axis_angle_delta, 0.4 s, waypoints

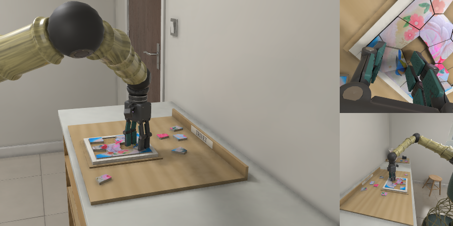R 707 -123 852, -3 -1 -100, -52 85 1, 49. Camera 365 -1326 1342, 34 89 -29, 94 -35 2

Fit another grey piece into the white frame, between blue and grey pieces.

position: 0.0 0.0 0.0; gripper: 6.2
